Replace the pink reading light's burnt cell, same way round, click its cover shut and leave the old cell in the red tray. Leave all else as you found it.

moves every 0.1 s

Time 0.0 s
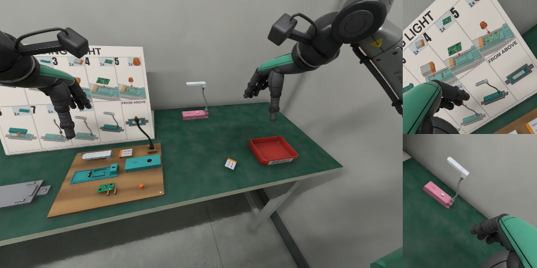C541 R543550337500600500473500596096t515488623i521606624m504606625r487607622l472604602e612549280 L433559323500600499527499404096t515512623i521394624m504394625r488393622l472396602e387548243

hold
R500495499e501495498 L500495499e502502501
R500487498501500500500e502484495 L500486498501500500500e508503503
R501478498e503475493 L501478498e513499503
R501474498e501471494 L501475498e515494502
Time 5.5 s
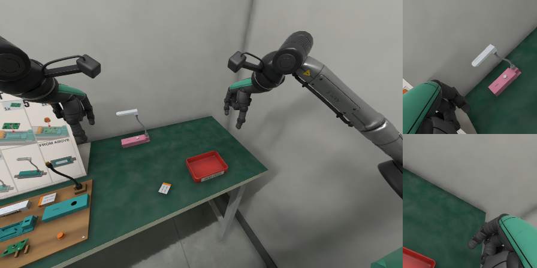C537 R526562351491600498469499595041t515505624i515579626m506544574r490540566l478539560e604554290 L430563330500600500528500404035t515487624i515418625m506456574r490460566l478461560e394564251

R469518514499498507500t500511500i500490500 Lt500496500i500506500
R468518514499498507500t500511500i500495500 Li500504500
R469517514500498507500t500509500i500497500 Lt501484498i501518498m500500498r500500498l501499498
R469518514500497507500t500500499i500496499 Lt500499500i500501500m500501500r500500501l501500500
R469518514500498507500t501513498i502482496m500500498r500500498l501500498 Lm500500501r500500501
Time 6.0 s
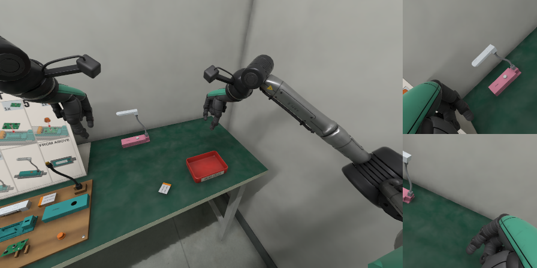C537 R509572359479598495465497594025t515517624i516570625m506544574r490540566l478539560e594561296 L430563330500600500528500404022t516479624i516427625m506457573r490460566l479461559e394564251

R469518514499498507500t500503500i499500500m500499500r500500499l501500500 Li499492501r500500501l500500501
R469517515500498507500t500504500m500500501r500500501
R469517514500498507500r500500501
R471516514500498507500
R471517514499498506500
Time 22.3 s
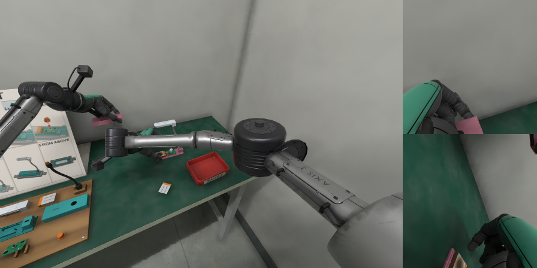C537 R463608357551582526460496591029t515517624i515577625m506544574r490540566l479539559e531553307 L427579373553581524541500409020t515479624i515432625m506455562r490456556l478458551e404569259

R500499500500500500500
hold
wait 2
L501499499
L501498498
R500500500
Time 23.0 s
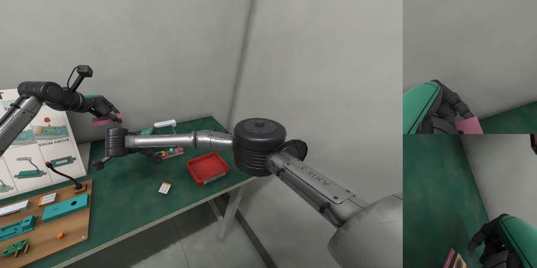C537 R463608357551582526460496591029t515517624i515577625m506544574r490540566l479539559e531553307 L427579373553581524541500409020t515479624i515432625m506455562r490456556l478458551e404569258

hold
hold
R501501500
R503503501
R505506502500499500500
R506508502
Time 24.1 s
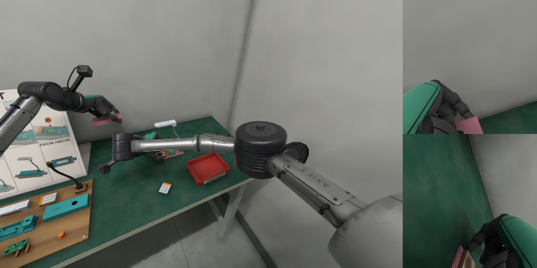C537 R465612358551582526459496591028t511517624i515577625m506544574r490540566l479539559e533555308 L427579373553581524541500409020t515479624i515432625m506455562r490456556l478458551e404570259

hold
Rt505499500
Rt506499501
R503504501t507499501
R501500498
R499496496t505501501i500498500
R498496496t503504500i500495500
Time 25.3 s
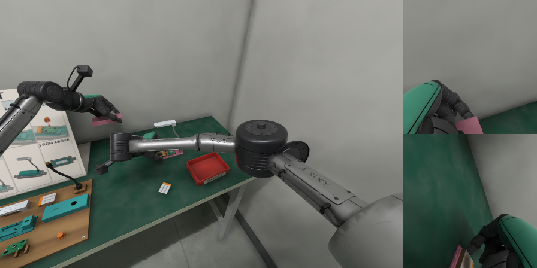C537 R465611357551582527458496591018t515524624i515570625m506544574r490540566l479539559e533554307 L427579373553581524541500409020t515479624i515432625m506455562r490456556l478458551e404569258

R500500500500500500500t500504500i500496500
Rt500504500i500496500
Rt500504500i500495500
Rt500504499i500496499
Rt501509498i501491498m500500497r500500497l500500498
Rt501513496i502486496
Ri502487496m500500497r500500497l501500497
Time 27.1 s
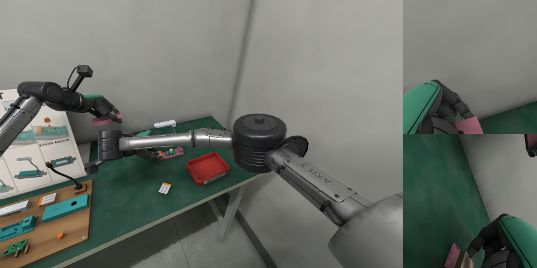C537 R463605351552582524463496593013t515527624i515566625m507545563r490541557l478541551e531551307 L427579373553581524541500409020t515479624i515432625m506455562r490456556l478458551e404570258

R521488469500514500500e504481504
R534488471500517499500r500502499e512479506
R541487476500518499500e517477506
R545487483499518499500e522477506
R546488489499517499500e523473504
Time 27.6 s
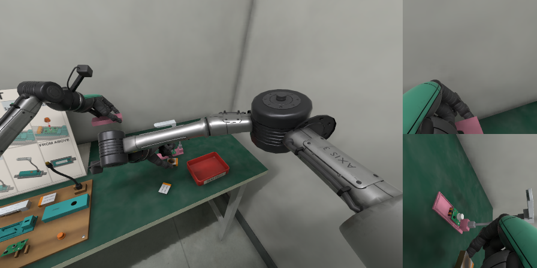C537 R479599338556582510489495599013t515527624i515566625m507545562r490543556l478542551e538539310 L427579373553581524541500409020t515479624i515432625m506455562r490456556l478458551e404569258

R547490495499517499500e522469502
R547490499499517499500e523468500
R549495503499518499500e523469498
R549499507499518500500e523470496
R545504509500517500500e522485498
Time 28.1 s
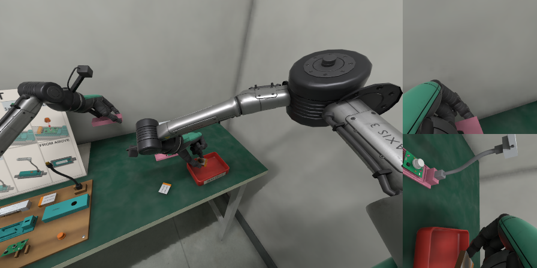C537 R504596337557582493519496598013t515527624i515566625m507545562r490543556l478542551e550524310 L427579373553581524541500409020t515479624i515432625m506455562r490456556l478458551e404570258

R539507509500514500500e521498500
R528508507499510499500
R517505504500506499500
R508504501500503499500
hold
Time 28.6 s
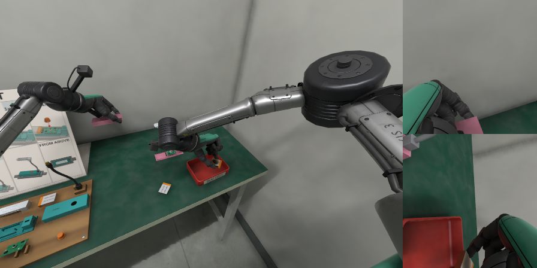C537 R517600340555582483534496594013t515527624i515566625m507545562r490543556l478542551e557524310 L427579373553581524541500409020t515479624i515432625m506455562r490456556l478458551e404570258

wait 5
R499499500
hold
hold
hold
R499503500
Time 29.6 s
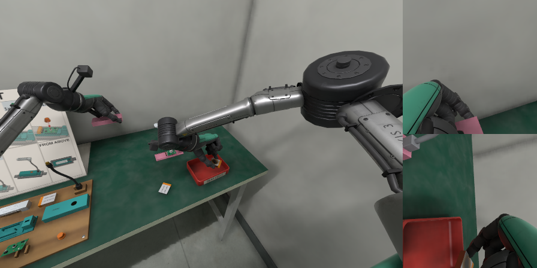C537 R517600340555582483534496594013t515527624i515566625m507545562r490543556l478542551e557524310 L427579373553581524541500409020t515479624i515432625m506455562r490456556l478458551e404569258

R497508501
R496515502500499500500
R496520502
R498521501
R499517500
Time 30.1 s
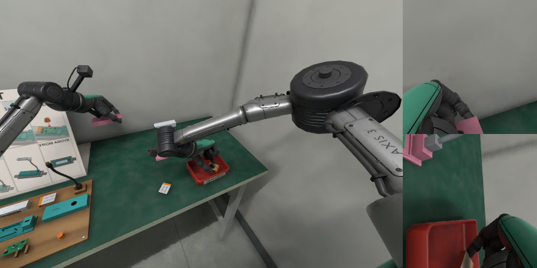C537 R515608341555582484534496594013t515527624i515566625m507545562r490543556l478542551e554528311 L427579373553581524541500409020t515479624i515432625m506455562r490456556l478458551e404570258

R500511499
R500506500
hold
Rt503514496
R501501499
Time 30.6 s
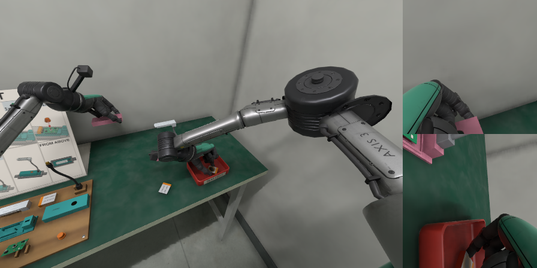C537 R515611341555582484534496594013t514528624i515566625m507545562r490543556l478542551e553530311 L427579373553581524541500409020t515479624i515432625m506455562r490456556l478458551e404570258

hold
Rt503511498i502489497
Rt501503499i501496499
Rt500499500i500501500
Rt500498500
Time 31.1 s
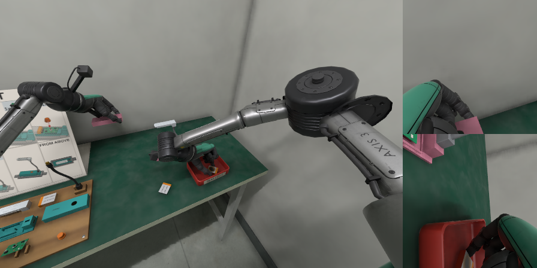C537 R515611341555582484534496594014t514527624i515568625m507545562r490543556l478542551e553530311 L427579373553581524541500409020t515479624i515432625m506455562r490456556l478458551e404570258

Rt500498500i500501500
Rt501497500i500502500
Rt501493501i500505500m500499502r500499501l500499501
Rt502492501i500505500m500499506r500499502l500499504
R500500500t502492501i500503500r500498506l500499503
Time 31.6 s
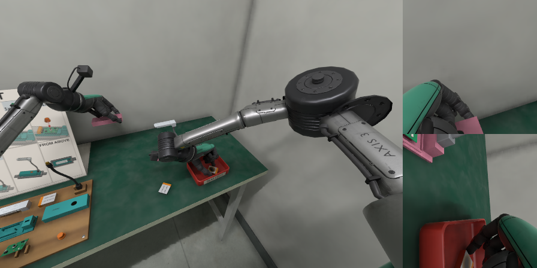C537 R515611341555582484534496594019t513524624i515572625m507545564r490542556l478541552e553530311 L427579373553581524541500409020t515479624i515432625m506455562r490456556l478458551e404570258

Rt503493501m500500506r500499504l501499505
Rt504494501m500500506r500499506l501499504 Lt504475493i503521494
R500498499r500499505l501499504
R500494499t505494500i500502500m499500503
R499486499500499501500
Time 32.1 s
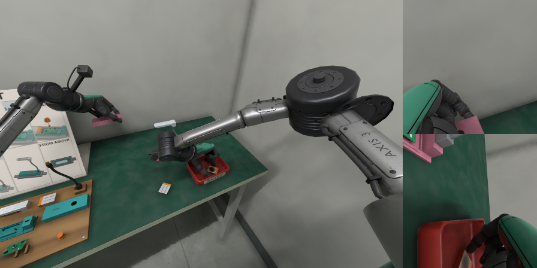C537 R515610341555582484533496594028t516516625i515574626m507544573r490540565l479539559e553529311 L427579373553581524541500409020t517478624i515431626m506455562r490456556l478458551e404570258

R498478499500498501500t500500499m500500501r500500501l500500501
R495476496500493501500t498503500 Lt501476493i503523492
R491479493500488501500
R485486489499480501500
R480492485498474502500t499501500
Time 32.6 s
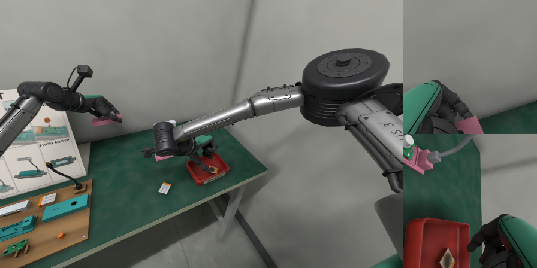C537 R511600338556583493516497599028t516517624i515576626m506544574r490540566l479539560e557522309 L427579373553581524541500409020t517478624i514432625m506455562r490456556l478458551e404570258

R477497483498470503500
R476498483498469504500
R478500483498470503500
R479501484498471503500
R478502484498470504500
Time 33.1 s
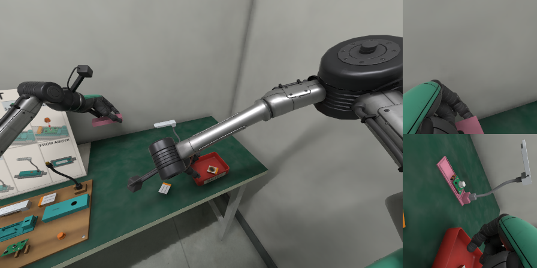C537 R499599331548586519463500593027t515517624i515576626m507544574r490540566l479539560e561518308 L427579373553581524541500409020t517478624i514432625m506455562r490456556l478458551e404570258

R477502484498469504500
R479503485498470504500
R480504485498471504500
R479505486498470504500 Lt500476493i504523493
R479506486498470504500
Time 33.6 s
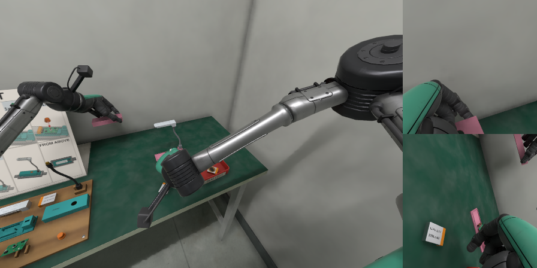C537 R486601324527589537420499560027t515517624i515576626m507544574r490540566l479539560e567518307 L427579373553581524541500409020t516478624i514432625m506455562r490456556l478458551e404570258

R481507487498472503500
R484506489498476503500
R488505492498482503500
R493503495499488502500
R497502498
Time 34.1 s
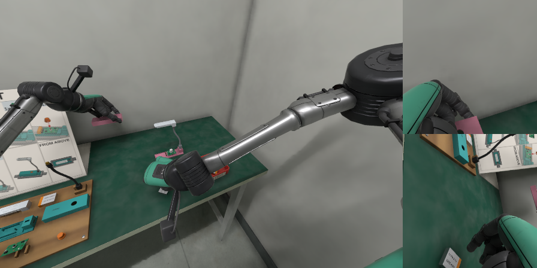C537 R478604319508590542403497525027t515517624i515576626m507544574r490540566l479539560e572520307 L427579373553581524541500409020t515478624i515431626m506455562r490456556l478458551e404570258

hold
hold
hold
R499502501
R499506501
R498510501e496504503
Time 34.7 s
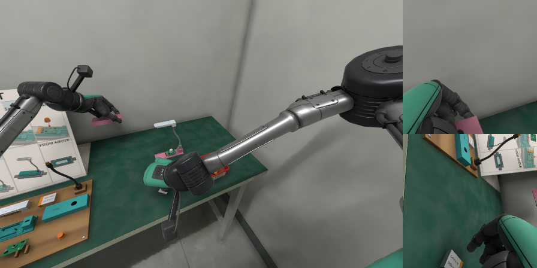C537 R477606319507590542403496524027t515517624i515576626m507544574r490540566l479539560e571521307 L427579373553581524541500409020t515478624i515431626m506455562r490456556l478458551e404570258

R498513501e494506503 Le499499500
R498513501
R499509500
R501508499
R500504500
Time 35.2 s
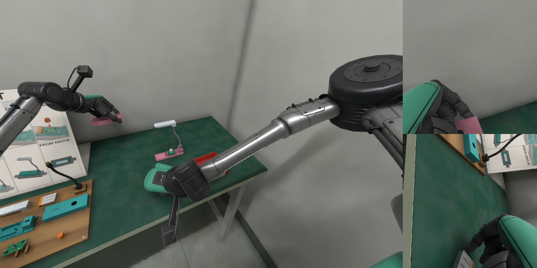C537 R477611319507590542403497524027t515517624i515576626m507544574r490540566l479539560e569524309 L427579373553581524541500409020t515478624i515431626m506455562r490456556l478458551e404569258

R500502501
hold
Rt501501500
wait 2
R501501500t502502500
R501500499t501503500i500497500
Rt501505500i500495500
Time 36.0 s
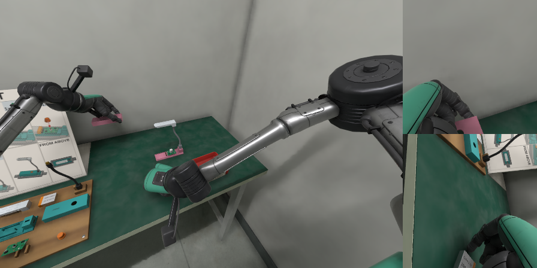C537 R477611319507590542403497524026t514518624i515575626m507544574r490540566l479539560e569524309 L427579373553581524541500409020t515478624i515431626m506455562r490456556l478458551e404569258

Ri500495500
R500499500t501505500i500495500
Rt501504500i500495500
Rt501504500i500494500
Rt501504500i500494500
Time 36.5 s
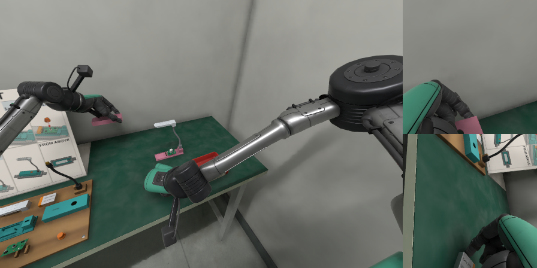C537 R477611319507590542403496524018t515523624i515568626m507544574r490540566l479539560e569524308 L427579373553581524541500409020t515478624i515431626m506455562r490456556l478458551e404569258

Rt500504500i500494500
Rt500501500i500497499
Rt501507498i501492497m500500499r500500499l500500499
Rt501512497i502487496m500500497r500500497l501500497
Rt501515496i502487496
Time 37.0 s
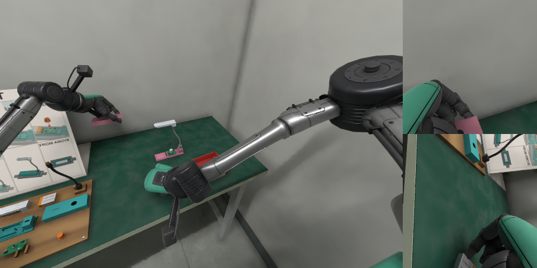C537 R477611319507590542403496524014t515524624i515564625m507544574r490540565l479539559e569524308 L427579373553581524541500409020t515478624i515431626m506455562r490456556l478458551e404569258

Ri502487496m500500497r500500497
Rt501515497m500500497r500500497l501500497
Rm500500497
Rm500500497r500500497
Rm500500497r500500497l500500498
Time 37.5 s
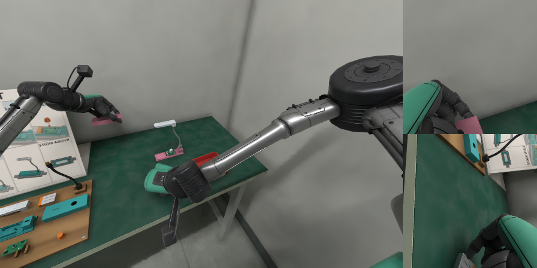C537 R477611319507590542403496524013t515525624i515564625m507544567r491540560l479539554e569524308 L427579373553581524541500409020t515478624i515431626m506455562r490456556l478458551e404569258

hold
R500498500m500500497r500501498l500501498
R498496501500501500500
R493493506500504500500m500500497r499501499l500501499
R488492511500509500500
R482494517500513500500m500501498r499501499l500501499
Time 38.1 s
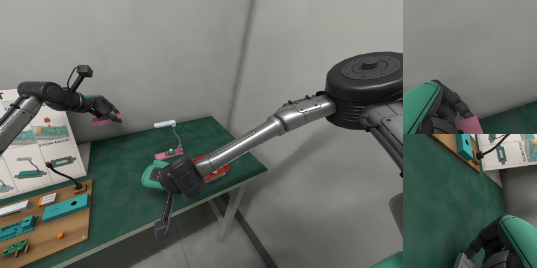C537 R474609321510590542405496530014t515525624i515564625m507544563r490541557l479540552e566523309 L427579373553581524541500409020t515478624i515431626m506455562r490456556l478458551e404569258

R478497522500516500500
R476500523500517500500
R478502521500516500500r500501499l500501499
R483503516500512500500
R489504511501508501500
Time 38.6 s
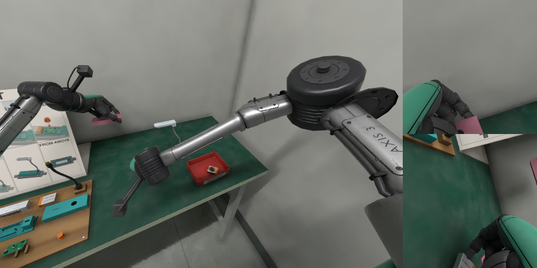C537 R465609331520591537416497553014t515525624i515564625m507545562r490542556l478542551e550526310 L427579373553581524541500409020t515478624i515431626m506455562r490456556l478458551e404569258

R495504506501504501500
R499503502
R500502500
hold
hold
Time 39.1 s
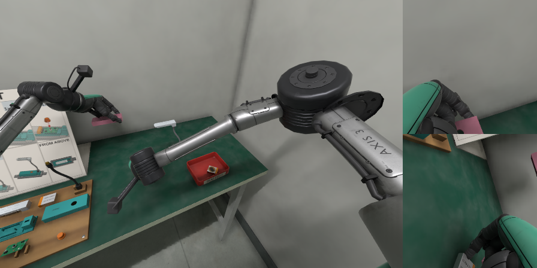C537 R462611334522591536418496558014t515525624i515564625m507545562r490542556l478542551e548528310 L427579373553581524541500409020t515478624i515431626m506455562r490456556l478458551e404569258

hold
Rt501507498i501493498
Rt499500500i500499500
Rt500499500i500501500
Rt500499500i500502500
Rt500498500i500502500
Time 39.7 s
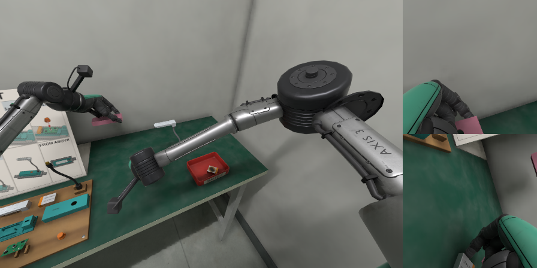C537 R462611334521591536418496558017t515523624i515566625m507545562r490542556l478542551e548528310 L427579373553581524541500409020t515478624i515431626m506455562r490456556l478458551e404569258

Rt500497500i500502500
Rt500495500i500508500m500499504r500500503l500498503
Rt501497500m500498507r500499504
Rm499499508r500498508l501498506
Rm499499507l500500504
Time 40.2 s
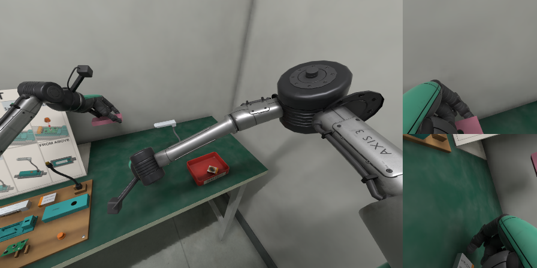C537 R462611334521591536418496558024t515519624i515574625m506544570r490540562l478540555e548528310 L427579373553581524541500409020t515478624i515431626m506455562r490456556l478458551e404569258

R500499499m500500505l501500502
R500498499m500500503r500500502l500500502
R500496500501500499500t500499500i500501500r500500502
R501493500502500498500m500500501
R501492498505499497500l500500501
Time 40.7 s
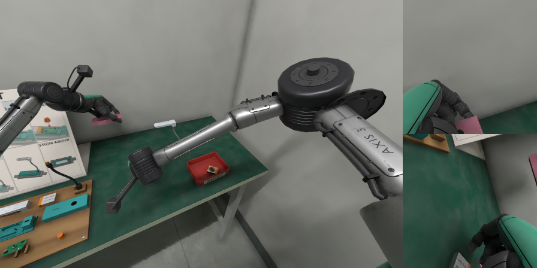C537 R463609334523589538418496558026t515518624i515575625m506543574r490540566l478540558e548527310 L427579373553581524541500409020t515478624i515431626m506455562r490456556l478458551e404569258

R501493497508498495500
R501496497509498494500l501500501
R501498498507498495500
R501500498505499497500
Rl500499501
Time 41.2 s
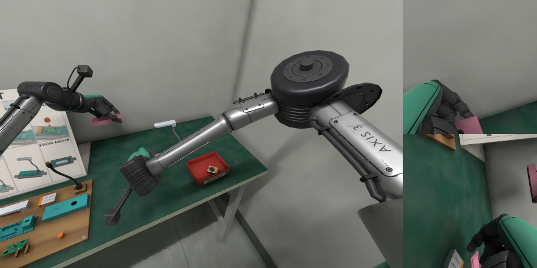C537 R463607333528582550416496555026t515518624i515575625m506543574r490540566l479540559e543524309 L427579373553581524541500409020t515478624i515431626m506455562r490456556l478458551e404569258

R500500500501500499500
R500499500
hold
R500501499
R500504500
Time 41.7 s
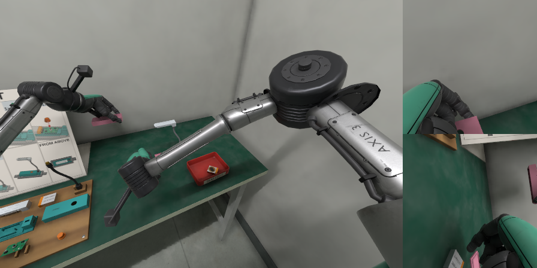C537 R463607333529582550416496555026t515518624i515575625m506543574r490540566l479539560e543524309 L427579373553581524541500409020t515478624i515431626m506455562r490456556l478458551e404569258

R500507499e503511503
R500509499e502514503
R500509500e503514503
R499507500e499508501
hold
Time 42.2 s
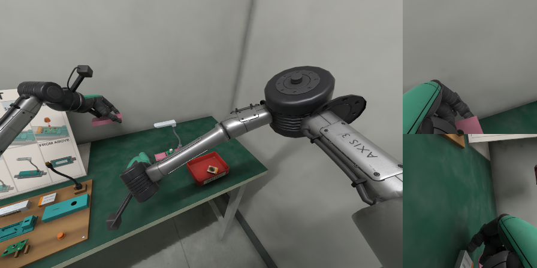C537 R463612333529582550416496555026t514518624i515575625m506543574r490540566l479539560e543530310 L427579373553581524541500409020t515478624i515431626m506455562r490456556l478458551e404569258

hold
R501501500
hold
Rt502500500
hold
R500500499500499500500
Rt502505500i500495500
Rt501505500
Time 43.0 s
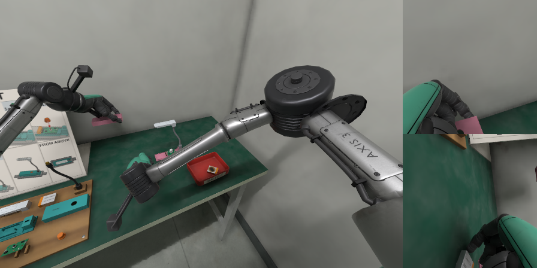C537 R463612332529582550416497554023t514519624i515573625m506543574r490540566l479539560e543530310 L427579373553581524541500409020t515478624i515431626m506455562r490456556l478458551e404569258

hold
Rt501504500i500495500
Rt501504500i500495500
Rt501504500i499495500
Rt501505500i500495500
Rt501505500i500495500
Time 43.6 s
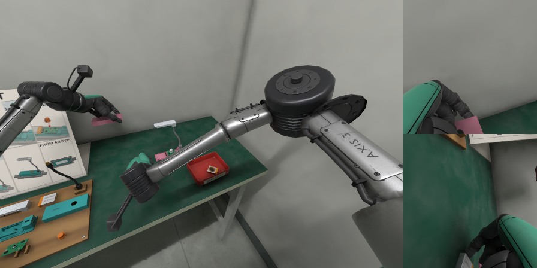C537 R463612332529582550416497554015t514525625i515566626m506543574r490540566l479539560e543530310 L427579373553581524541500409020t515478624i515431626m506455562r490456556l478458551e404569258

Rt501502499i500497499
Rt502508498i501492497m500500498r500500498l500501498
Rt502513497i502487496m500500497r500500497l501500497
Rt502508498i501493498m500500497l501501497
Rt502507499i501495499m500500497r500500497l501501497
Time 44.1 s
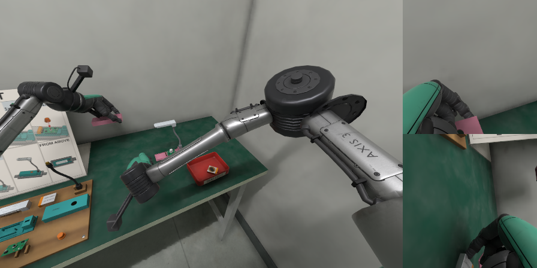C537 R463612332529582550416497554014t514525624i515564625m506543571r490540563l479539557e543530310 L427579373553581524541500409020t515478624i515431626m506455562r490456556l478458551e404569258

Rm500500497r500500497
Rm500500497l500500498
Rm500500497r500501497l500500498
Lt503476494
R500498500m500501498l500501498
R500495500
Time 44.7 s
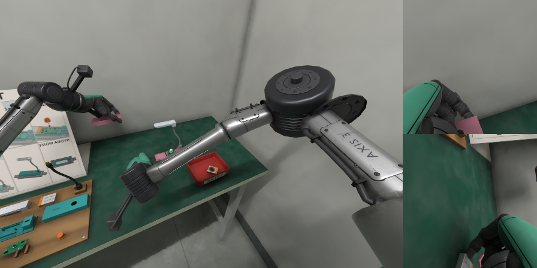C537 R463611332529582550416497554014t514525624i516565625m507544567r490541559l479540554e543530310 L427579373553581524541500409020t516478624i515431626m506455562r490456556l478458551e404569258

R498492504500503501500m500501498r500501499
R496489509500508501500
R492489518500514500500
R489491528501520500500
R488494535501525500500
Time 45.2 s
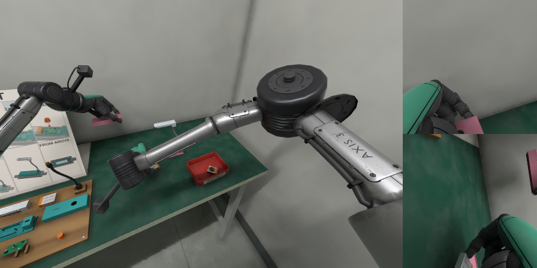C537 R460607340537582544428496569014t515525624i516565625m507545565r490542558l478541553e537530309 L427579373553581524541500409020t516478624i515431626m506455562r490456556l478458551e404569258

R490496540501527500500t500508498i501493498
R496499536501524500500t500509498i501491498m500500499r500501499l500500499
R503501528501517500500t500511497i501490497r500501498l500501499
R507503518501510501500t500512497i501489497m500500498
R507503510t501513497i502487496
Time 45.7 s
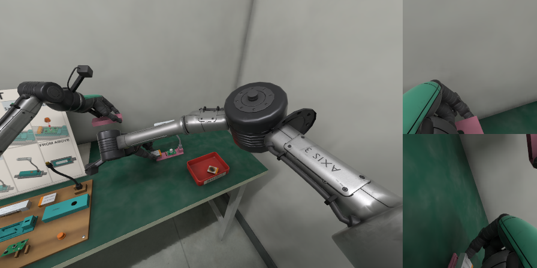C537 R460607354550582529456496590014t515526624i515565625m507545564r490542557l478542552e526536306 L427579373553581524541500409020t516478624i515431626m506455562r490456556l478458551e404569258

R505502504501501500500t501508499i501491498r499501499l500500499
Rt501505499i501494499
Rm500500501r500500501l501499500
Rm500500502l501499501
hold
